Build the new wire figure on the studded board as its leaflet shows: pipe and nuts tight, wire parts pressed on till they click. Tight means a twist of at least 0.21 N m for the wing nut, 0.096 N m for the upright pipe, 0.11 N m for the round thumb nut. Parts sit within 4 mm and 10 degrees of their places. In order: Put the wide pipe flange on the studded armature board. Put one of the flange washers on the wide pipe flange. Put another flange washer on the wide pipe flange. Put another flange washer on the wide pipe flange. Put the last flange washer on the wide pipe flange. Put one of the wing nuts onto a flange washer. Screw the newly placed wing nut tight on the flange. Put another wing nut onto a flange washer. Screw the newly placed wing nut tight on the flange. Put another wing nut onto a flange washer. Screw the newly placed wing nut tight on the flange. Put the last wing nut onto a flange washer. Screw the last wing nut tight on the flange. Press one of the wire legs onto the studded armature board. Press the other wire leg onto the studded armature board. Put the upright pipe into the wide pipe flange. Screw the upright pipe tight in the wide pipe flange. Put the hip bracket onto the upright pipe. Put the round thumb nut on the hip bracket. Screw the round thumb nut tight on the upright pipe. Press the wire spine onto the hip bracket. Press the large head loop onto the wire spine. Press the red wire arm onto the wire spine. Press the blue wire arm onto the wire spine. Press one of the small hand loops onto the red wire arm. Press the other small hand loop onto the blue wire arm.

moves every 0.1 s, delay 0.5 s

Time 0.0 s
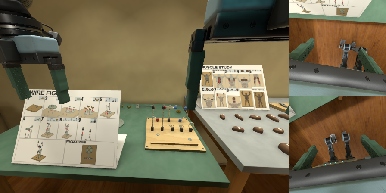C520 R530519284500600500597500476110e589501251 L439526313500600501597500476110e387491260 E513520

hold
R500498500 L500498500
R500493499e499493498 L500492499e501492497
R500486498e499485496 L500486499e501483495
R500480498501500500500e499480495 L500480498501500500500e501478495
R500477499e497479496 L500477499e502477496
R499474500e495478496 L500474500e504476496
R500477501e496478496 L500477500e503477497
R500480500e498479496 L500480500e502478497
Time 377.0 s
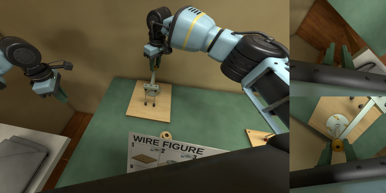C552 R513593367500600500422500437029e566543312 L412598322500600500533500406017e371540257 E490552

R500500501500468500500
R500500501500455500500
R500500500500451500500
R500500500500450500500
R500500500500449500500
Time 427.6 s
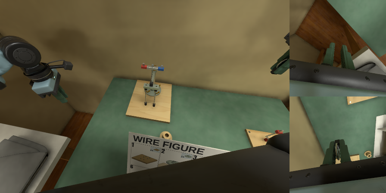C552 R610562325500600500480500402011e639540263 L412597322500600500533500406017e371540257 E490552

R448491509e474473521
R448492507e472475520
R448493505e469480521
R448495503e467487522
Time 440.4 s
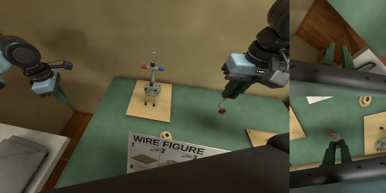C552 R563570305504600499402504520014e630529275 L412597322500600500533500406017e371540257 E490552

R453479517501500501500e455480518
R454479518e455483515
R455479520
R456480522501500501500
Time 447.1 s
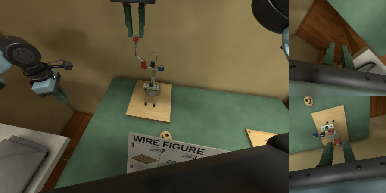C552 R493540341500600500402500520024e556508303 L412597322500600500533500406017e371540257 E490552

R549507484
R550511484
R549514484
R549516484
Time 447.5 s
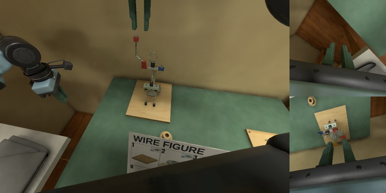C552 R498535338500600500402500520024e559505302 L412597322500600500533500406017e371540257 E490552

R549518484499500501500
R548518485e548515481
R549519485e547516477
R548519485500500500503e544518475
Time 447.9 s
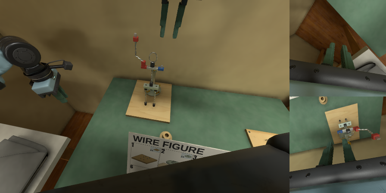C552 R519538331499600501402499520024e582507301 L412597322500600500533500406017e371540257 E490552

R548520485
R547520486
R547520486500500500500
R548520486
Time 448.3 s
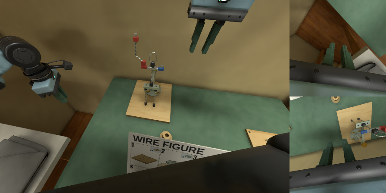C552 R540546324498600500402498520024e605514294 L412597322500600500533500406017e371540256 E490552

R547520486
R547521486500500500500
R547520486
R548520486500500501500
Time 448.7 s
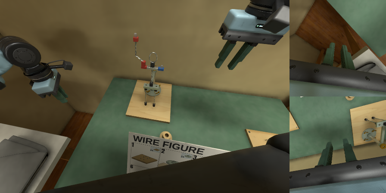C552 R561555317498600501402498520027e623523282 L412597322500600500533500406017e371540257 E490552

R548520486
R547520486
R546520486
R547520486e506518462 Le501500500
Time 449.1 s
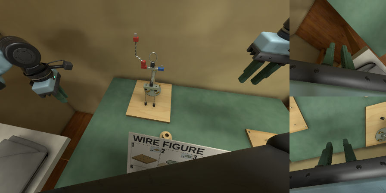C552 R582564311497600501402497520027e637534265 L412597322500600500533500406017e371540257 E490552

R548519486500500500500e503519464
R547519487
R547520486500500500500e500505467
R548519486500500500503e499497468
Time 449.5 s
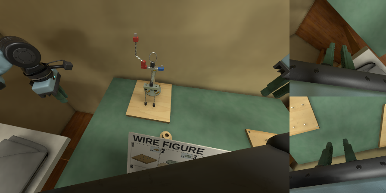C552 R603573305496600501402496519027e644543245 L412597322500600500533500406017e371540257 E490552

R548518486500500500500e499495472
R548517486e497500478
R549517485500500500500
R549516486
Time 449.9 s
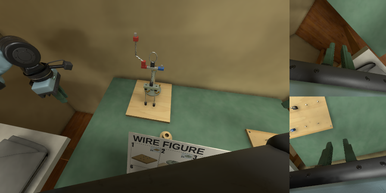C552 R624582298495600501402495519027e646550229 L412597322500600500533500406017e371540257 E490552

R548517485500500500500e498501492
R548516485e499502496
R548516485501500500500e499502497
R546517485e500502501
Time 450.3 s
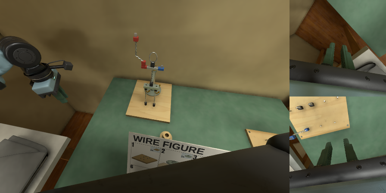C552 R646590292495600501402495519030e645549217 L412597322500600500533500406017e371540257 E490552

R537518488
R525517493
R513511497
hold
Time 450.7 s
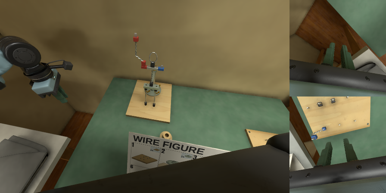C552 R667597285494600501402494519030e644550213 L412597322500600500533500406017e371540257 E490552

R500500500
hold
hold
R500506500
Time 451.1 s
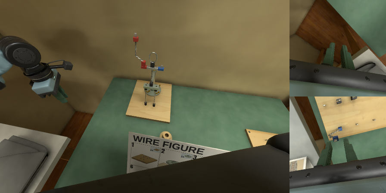C552 R682605280493600501402493519030e645550214 L412597322500600500533500406017e371540257 E490552

R500514499500501500500
R499517499
R499515499
R499509500e500505501
hold
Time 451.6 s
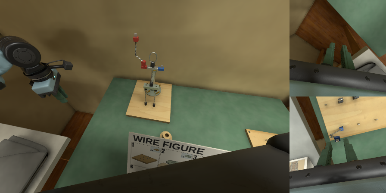C552 R682605280494600501402494519030e645550214 L412597322500600500533500406017e371540257 E490552

hold
hold
R500500500500500500470
hold
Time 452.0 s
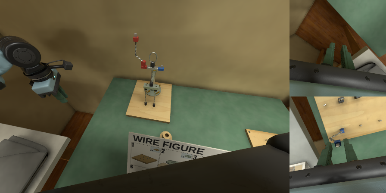C552 R682611279494600501402494520030e645550214 L412597322500600500533500406017e371540257 E490552

hold
hold
R500497500
R501489500
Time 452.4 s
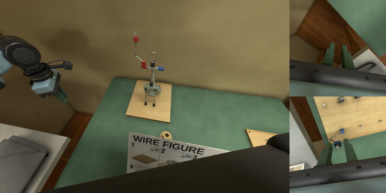C552 R682612279494600501402494520030e644552214 L412597322500600500533500406017e371540257 E490552

R496484501
R486484504
R474483508
R463481512e499499495
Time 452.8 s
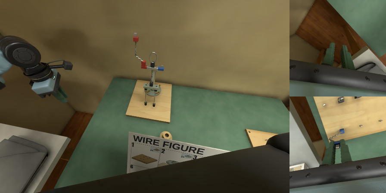C552 R682612279494600501402494520014e644552214 L412597322500600500533500406017e371540257 E490552

R457480514e500501499
R455480515500500500500e500502501
R454481515
R454481515499500500500
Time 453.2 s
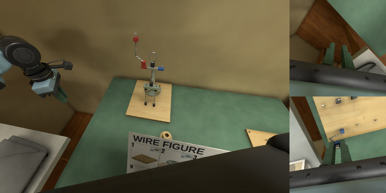C552 R679606280494600502402494520014e644550213 L412597322500600500533500406017e371540257 E490552

R454481514
R454481514500500500500e502498516
R454480515e503499520
R454480515500500500500e503496525
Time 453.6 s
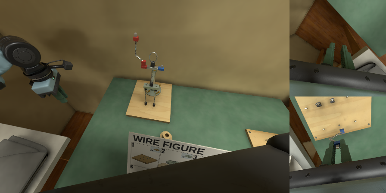C552 R661598286495600502402495520014e644550211 L412597322500600500533500406017e371540257 E490552

R455481514e502495528
R455481514e501494531
R454481514500500500500e500492535
R454481514e498491538
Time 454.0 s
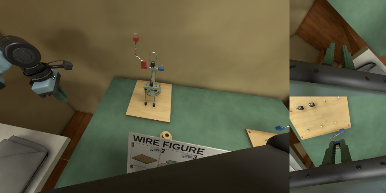C552 R641589293496600501402496520014e645549217 L412597322500600500533500406017e371540257 E490552

R454481514
R454480514500499500500
R454481514
R454481515499500500500
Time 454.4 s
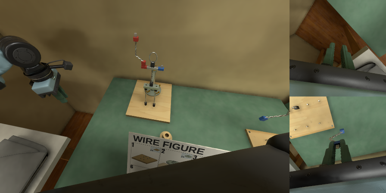C552 R621580299496600501402496520014e646547229 L412597322500600500533500406017e371540257 E490552

R455481515
R455481514500500499500
R454480514
R454480514e472480540
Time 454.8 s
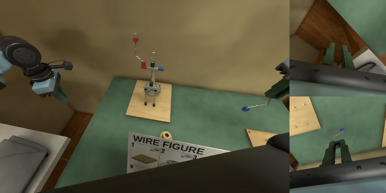C552 R600572306497600501402497520014e644542246 L412597322500600500533500406017e371540257 E490552

R454481514e470478536
R454481514500500500500e467481535
R454482515e465476530
R454481515e463474526
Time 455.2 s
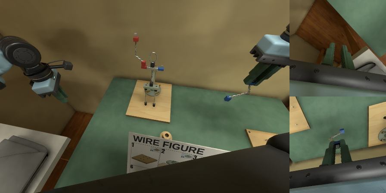C552 R580563312498600500402498520014e637536266 L412597322500600500533500406017e371540257 E490552

R454480514501500499500e461477524
R455482514e458481523
R454482515500500500500e456482520
R455483515e456476513
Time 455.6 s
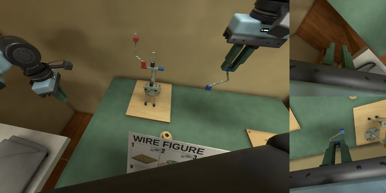C552 R560555319499600500402499520014e623527284 L412597322500600500533500406017e371540257 E490552

R459485514e460477508
R466489511501500500500
R477495507
R490498504
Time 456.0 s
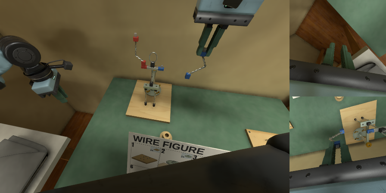C552 R539546325500600500402500520014e605517295 L412597322500600500533500406017e371540257 E490552

hold
hold
hold
R500501501
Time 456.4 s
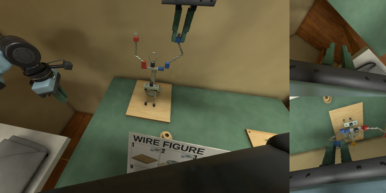C552 R522540331500600500402500520014e587508300 L412597322500600500533500406017e371540257 E490552

R501501503
R501502505500499500500
R501502505
R501502504
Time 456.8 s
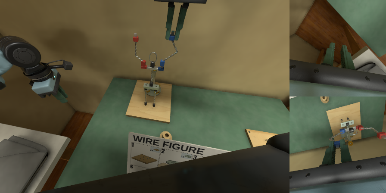C552 R519539332500600500402500520014e585508300 L412597322500600500533500406017e371540257 E490552

R500502502
R500502501
R500503500
R500504500
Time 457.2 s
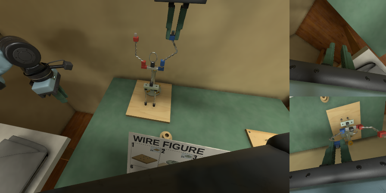C552 R519539334500600500402500519014e585508301 L412597322500600500533500406017e371540257 E490552

R500504500
R500505500
R500505500
R500504500
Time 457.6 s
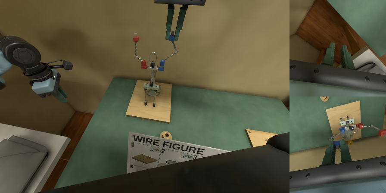C552 R519540335500600500402500519014e584509301 L412597322500600500533500406017e371540257 E490552

R500503500
R500503500
R500505500
R500506500
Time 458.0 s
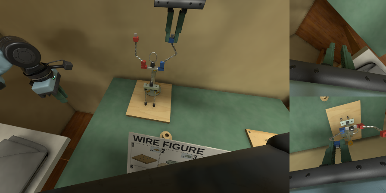C552 R519542335500600501402500519014e585510301 L412597322500600500533500406017e371540257 E490552

R500507500
R500509501
R500510501
R500500501500500500500
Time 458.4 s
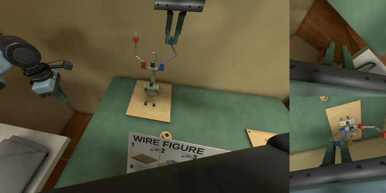C552 R519543335500600501402500519014e585510302 L412597322500600500533500406017e371540257 E490552

R500500501499500500500
R500500500
hold
hold
hold
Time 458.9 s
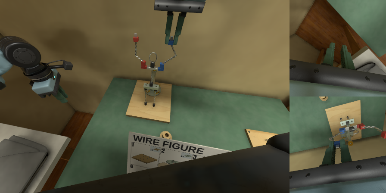C552 R519543335500600501402499519014e585510302 L412597322500600500533500406017e371540257 E490552

R500499500
hold
hold
hold
